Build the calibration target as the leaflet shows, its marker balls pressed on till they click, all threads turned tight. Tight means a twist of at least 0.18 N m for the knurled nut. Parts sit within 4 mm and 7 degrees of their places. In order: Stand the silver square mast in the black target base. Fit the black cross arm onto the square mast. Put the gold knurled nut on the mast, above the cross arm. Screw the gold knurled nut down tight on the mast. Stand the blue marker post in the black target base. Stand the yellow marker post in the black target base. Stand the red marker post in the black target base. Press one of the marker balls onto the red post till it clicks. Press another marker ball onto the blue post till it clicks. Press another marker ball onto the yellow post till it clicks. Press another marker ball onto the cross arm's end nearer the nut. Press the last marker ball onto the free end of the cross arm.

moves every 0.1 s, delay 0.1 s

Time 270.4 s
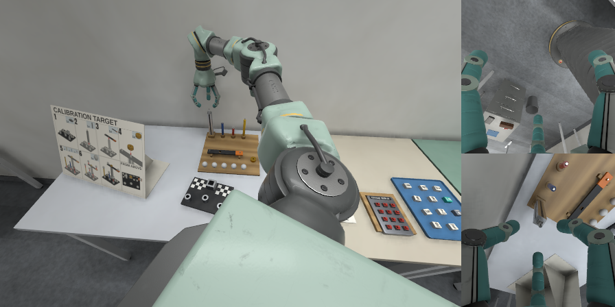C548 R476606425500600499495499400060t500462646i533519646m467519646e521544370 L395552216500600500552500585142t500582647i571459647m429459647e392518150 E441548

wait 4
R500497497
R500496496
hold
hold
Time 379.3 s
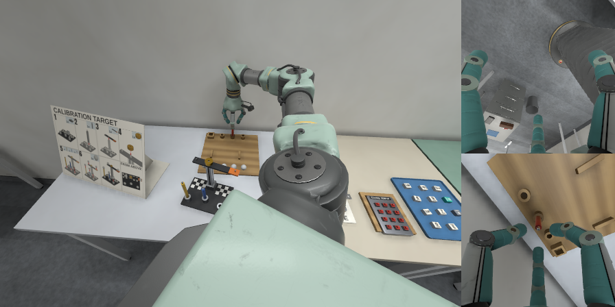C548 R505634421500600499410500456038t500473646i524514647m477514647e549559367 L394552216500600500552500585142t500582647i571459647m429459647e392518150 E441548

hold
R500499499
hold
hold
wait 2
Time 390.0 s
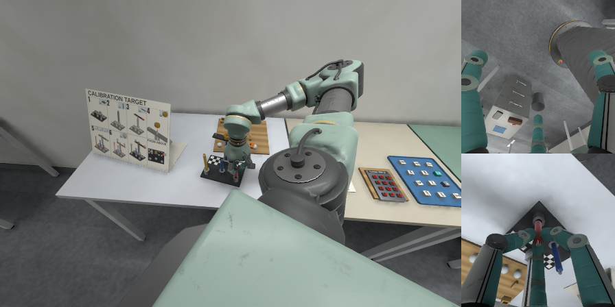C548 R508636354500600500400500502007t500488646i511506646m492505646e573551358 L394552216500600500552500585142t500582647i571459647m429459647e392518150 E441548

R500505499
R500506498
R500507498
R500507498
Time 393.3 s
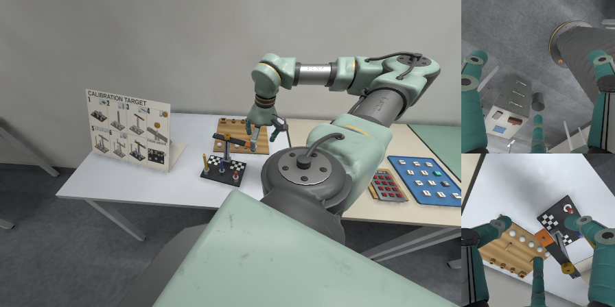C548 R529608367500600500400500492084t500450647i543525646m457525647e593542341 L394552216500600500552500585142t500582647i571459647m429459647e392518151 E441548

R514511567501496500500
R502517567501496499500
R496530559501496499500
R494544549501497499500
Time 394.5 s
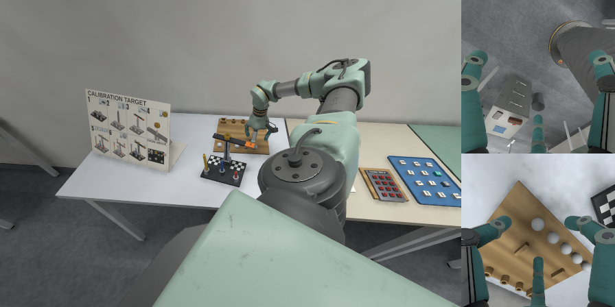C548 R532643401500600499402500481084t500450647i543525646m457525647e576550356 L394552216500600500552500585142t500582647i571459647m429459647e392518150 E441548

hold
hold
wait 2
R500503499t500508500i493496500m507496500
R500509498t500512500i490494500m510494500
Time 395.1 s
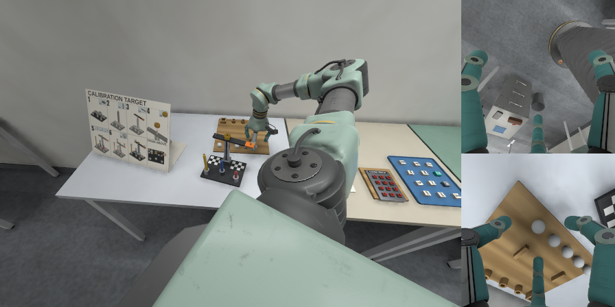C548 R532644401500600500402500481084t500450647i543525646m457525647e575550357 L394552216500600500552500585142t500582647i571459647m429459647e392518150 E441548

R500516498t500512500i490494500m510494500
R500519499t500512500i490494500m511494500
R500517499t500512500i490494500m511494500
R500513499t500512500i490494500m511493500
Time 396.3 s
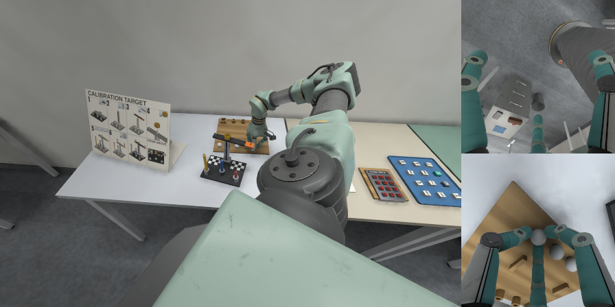C548 R532652401500600500402500481021t500482647i516509647m484509647e571553359 L394552216500600500552500585142t500582647i571459647m429459647e392518150 E441548

R500492499t500518491i479489487m522487487
R500484499
R500474498i479488487m522487486
R500464497500499500500
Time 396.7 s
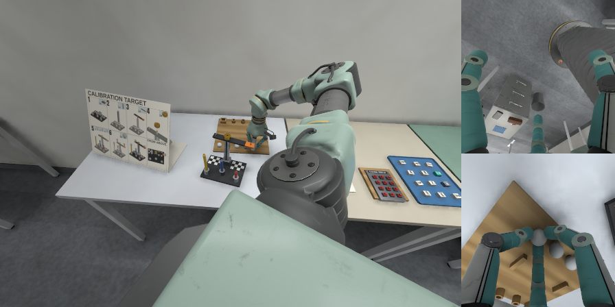C548 R532651401500600500402500481018t500484646i515509646m485509646e572552358 L394552216500600500552500585142t500582647i571459647m429459647e392518150 E441548

R499451495e517491490
R498441493e521490487
R495435488e520491486
R493432483t500520489i477486484m525485483
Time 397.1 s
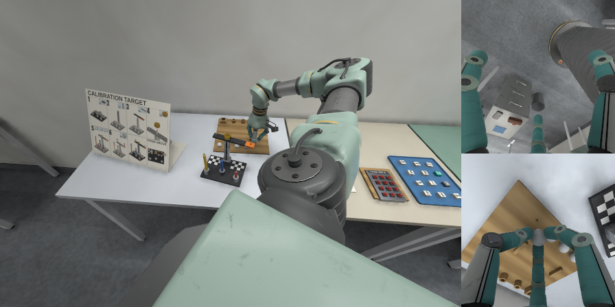C548 R531638400500600500402500480018t500484646i515509646m485509646e577549355 L394552216500600500552500585142t500582647i571459647m429459647e392518150 E441548

R489435476500499500500t500522488i474484482m528484481
R485438469t500524486i472483479m530482478
R481446461
R478453454
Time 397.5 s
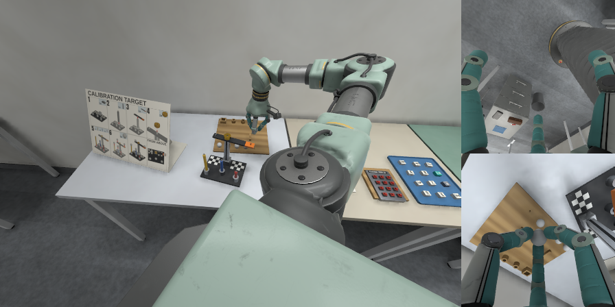C548 R528618394500600500402500479018t500484646i515509646m485509646e583546351 L394552216500600500552500585142t500582647i571459647m429459647e392518150 E441548

R474463447
R472471443
R471480440500499500500e495506505
R470490439e489507509
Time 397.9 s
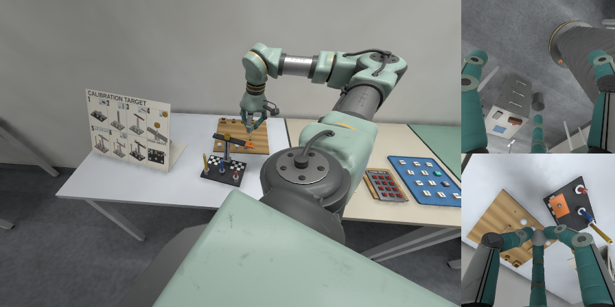C548 R520606380500600500402500479018t500484646i515509646m485509646e585544349 L394552216500600500552500585142t500582647i571459647m429459647e392518150 E441548

R472507442
R475524447
R480542458
R485553469499499500500
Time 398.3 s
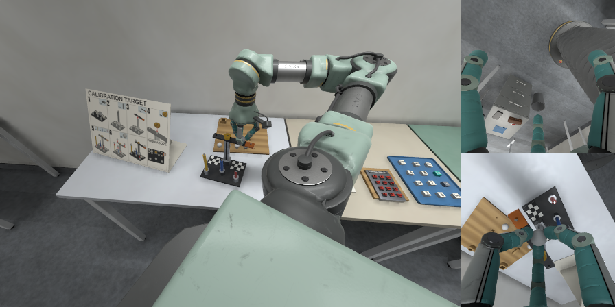C548 R512606362500600501402500478018t500484646i515509646m485509646e581546352 L394552216500600500552500585142t500582647i571459647m429459647e392518151 E441548

R491554480
R496550487
R499539493
R500528496
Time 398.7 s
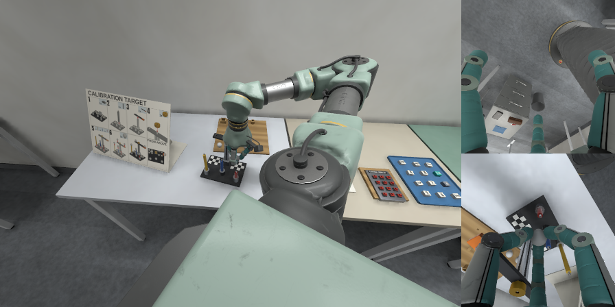C548 R508622354501600500402501478018t500484646i515509646m485509646e576548356 L394552216500600500552500585142t500582647i571459647m429459647e392518150 E441548

R501516498
hold
hold
R500500499
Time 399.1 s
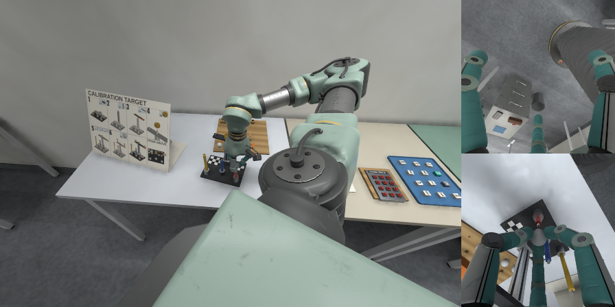C548 R507630354500600500403500478018t500484646i515509646m485509646e575549357 L394552216500600500552500585142t500582647i571459647m429459647e392518150 E441548

hold
hold
R501505499
R501510499
R501513499
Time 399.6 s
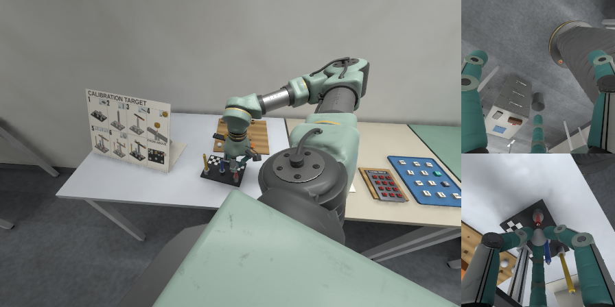C548 R507630354500600500403500478018t500484646i515509646m485509646e574550357 L394552216500600500552500585142t500582647i571459647m429459647e392518150 E441548

R500513499
R501511499
R501510499
hold
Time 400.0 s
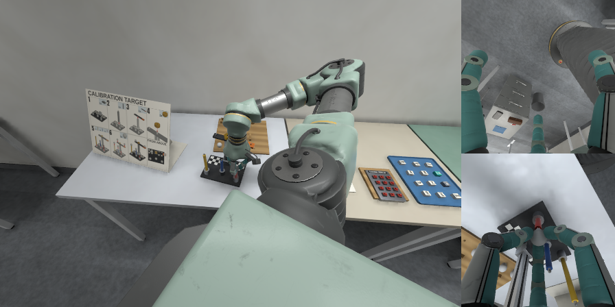C548 R507635354500600500403500478018t500484646i515509646m485509646e573550358 L394552216500600500552500585142t500582647i571459647m429459647e392518150 E441548

hold
hold
hold
R500504499
R501508500
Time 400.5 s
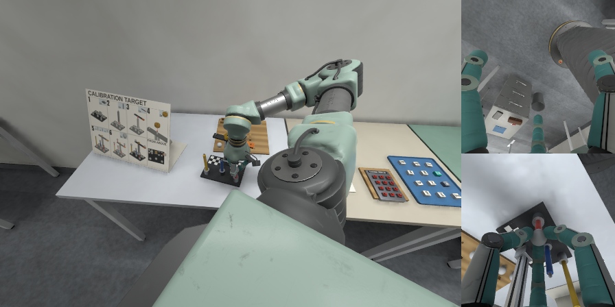C548 R507636354500600500403500478018t500484646i515509646m485508646e573551358 L394552216500600500552500585142t500582647i571459647m429459647e392518150 E441548

R501512500
R501515499i471484478m529481477
R501515499t500525485i471483478m531482476
R501513500
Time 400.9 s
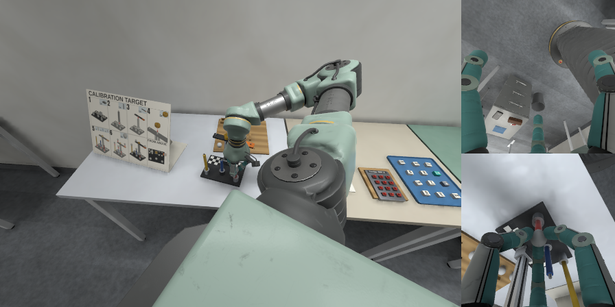C548 R507637355500600501403500478017t500484646i515509645m486508646e572551359 L394553216500600500552500585142t500582647i571459647m429459647e392518151 E441548

R502507500
R502502500
R502501500
R501501500
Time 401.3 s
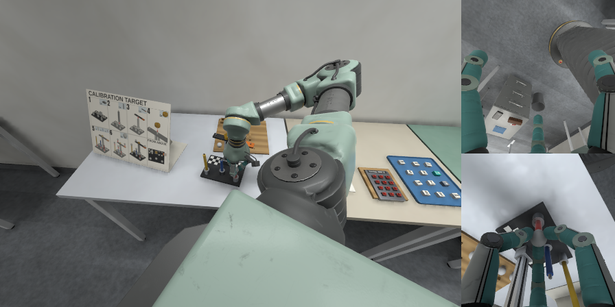C548 R507637354500600500403500478017t500484645i515509645m486508645e572551359 L394553216500600500552500585142t500582647i571459647m429459647e392518151 E441548

R501501499
hold
hold
hold
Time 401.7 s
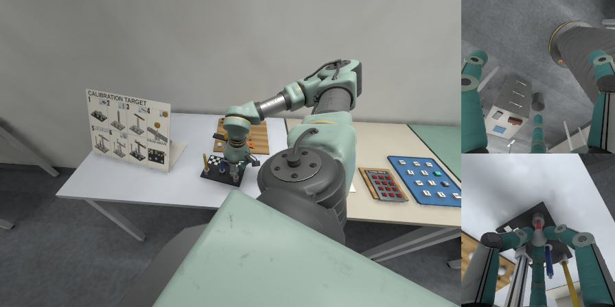C548 R507637354500600500403500478017t500484645i515509645m486508646e572551358 L394552216500600500552500585142t500582647i571459647m429459647e392518151 E441548

R501499499t500519490i477487485m524486484
R501497498t500507497i491495496m509495496
R500496498t500499500i501500500m499500500
R500494498t500498500i501501500m499501500
R500487499t500497500i502501500m498501500
R501478499t500497499i503502499m497502499
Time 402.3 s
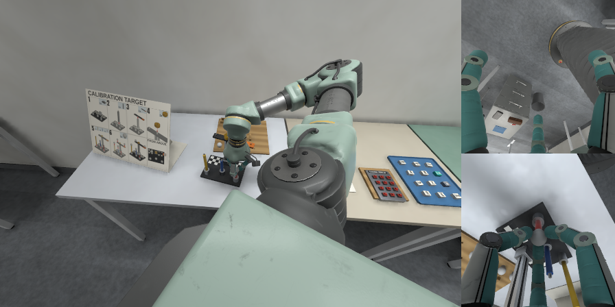C548 R507636353500600500403500478022t500482646i517510646m484510646e573551358 L394552216500600500552500585142t500582647i571459647m429459647e392518150 E441548

R502465500t500487500i512507500m488507500
R503454502t500480501i518511501m482510501
R505442506500501500500t500474501i523514501m477513501
R508435512t500480500i516510501e516494490
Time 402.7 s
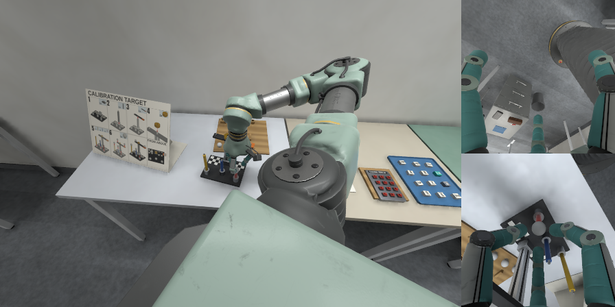C548 R508628354500600500403500478044t500470646i527515646m474515646e575549356 L394552216500600500552500585142t500582647i571459647m429459647e392518150 E441548

R514435522i510506500m489506500
R521442533i504502500
R528462545
R533482554
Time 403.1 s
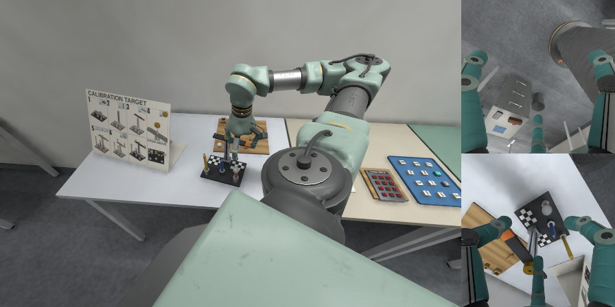C548 R511609360500600500402500478083t500450646i542525647m458524647e581546352 L394552216500600500552500585142t500582647i571459647m429459647e392518150 E441548

R534500561500501500500
R532510565
R522516568
R511521567
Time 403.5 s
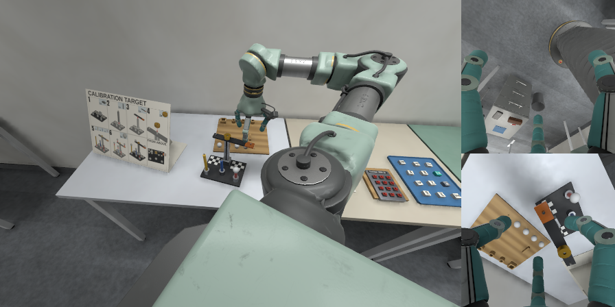C548 R520606378500600499402500479084t500450646i543525647m457525647e585544349 L394552216500600500552500585142t500582647i571459647m429459647e392518150 E441548

R501534557
R494549544
R493563528
R494569517501501500500
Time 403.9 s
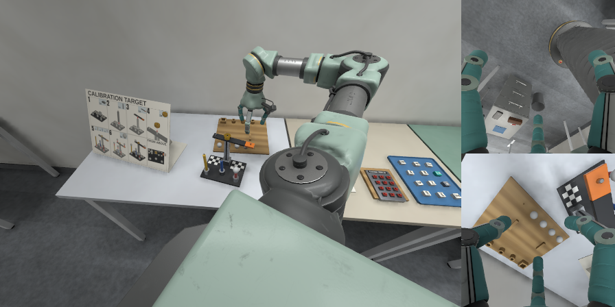C548 R523615397500600499402500479084t500450646i543525647m457525647e578546354 L394552216500600500552500585142t500582647i571459647m429459647e392518150 E441548

R497566508
R499557503
R500544500
R500531499
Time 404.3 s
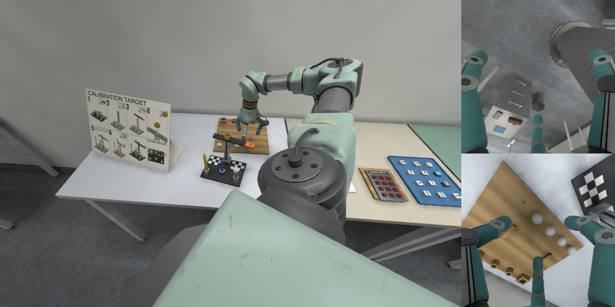C548 R521636401500600499402500480084t500450646i543525647m457525647e571551359 L394552216500600500552500585142t500582647i571459647m429459647e392518150 E441548

R500518499
hold
R500502499
hold
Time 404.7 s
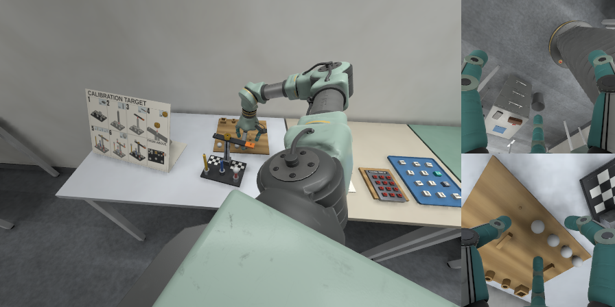C548 R521644401500600499402500480084t500450646i543525647m457525647e569553360 L394552216500600500552500585142t500582647i571459647m429459647e392518150 E441548

hold
R500503499t500504500i496498500m504498499
R500509499t500512500i490494500m510494499
R500516499501501500500t500512500i490494500m510494500
R500519499t500512500i490494500m510494500
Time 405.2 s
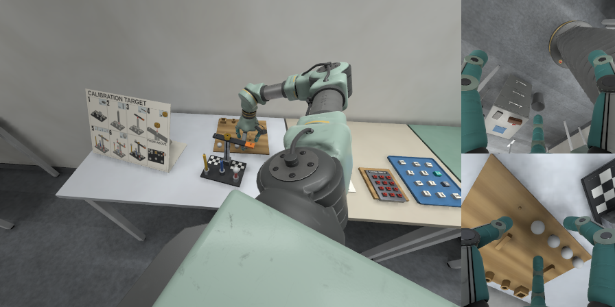C548 R521645401500600500402500480076t500454646i540523647m460523646e568553360 L394552216500600500552500585142t500582647i571459647m429459647e392518150 E441548

R500517499t500512500i490494500m510494500
R500513499500500500500t500512500i489494500m510494500
Rt500512500i489494500m510494500
Rt500512500i489494500m510494500
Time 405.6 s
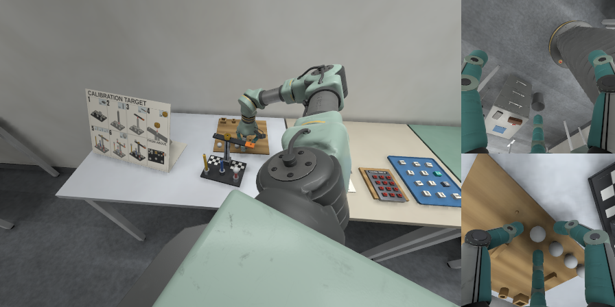C548 R521651402500600500402500481046t500470646i527516647m473516646e566555361 L394552216500600500552500585142t500582647i571459647m429459647e392518150 E441548

Rt500512500i489494500m510494500
Rt500501500i498498500m503499500
Rt500507497i490494495m510494496
Rt500515492i481489488m519490489
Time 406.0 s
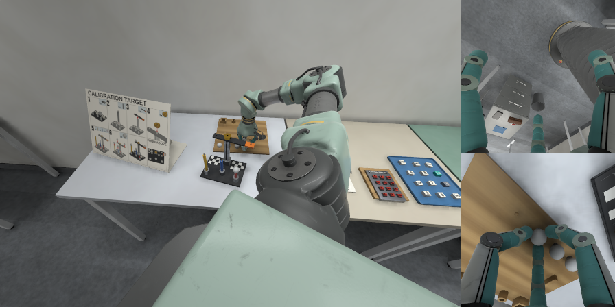C548 R521652402500600500402500481023t500482647i517510647m483510647e566556361 L394552216500600500552500585142t500582647i571459647m429459647e392518150 E441548

Rt500523488i473484481m526485482
Rt500517491i479488487m521488487
R500492499
R500485499
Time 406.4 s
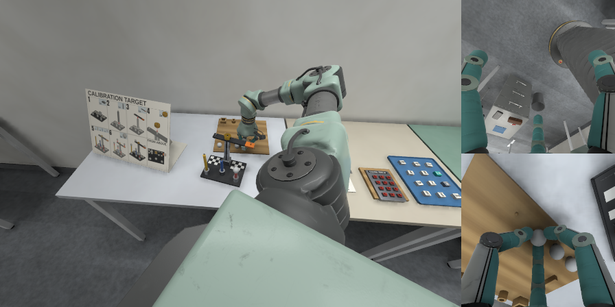C548 R521652402500600500402500481018t500483646i515509645m485509645e566556361 L394552216500600500552500585142t500582647i571459647m429459647e392518150 E441548

R500473499
R500462498
R500448496
R500437494
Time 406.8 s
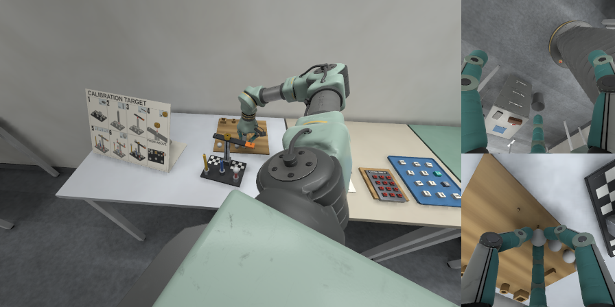C548 R521646402500600500402500481018t500483645i515509645m485509645e568554360 L394552216500600500552500585142t500582647i571459647m429459647e392518150 E441548

R499430490500499500500
R498427485t500517491i478487486m522488486e518489490
R495429476t500520489i475485483m524486483e517491490
R493435467t500522487i473483480m527484480e516494490
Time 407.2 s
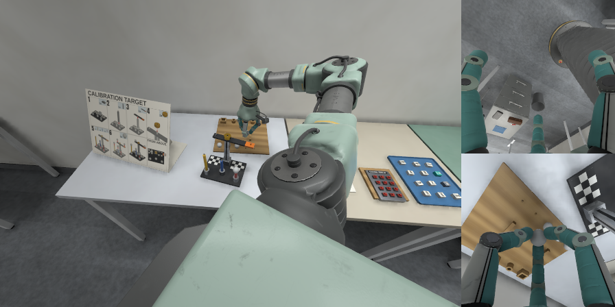C548 R520626400500600500402500480018t500483645i515509645m485509645e574549357 L394552216500600500552500585142t500582647i571459647m429459647e392518150 E441548

R488448454t500523486i471483479m528484479
R483462443500499500500
R475473438
R466479439
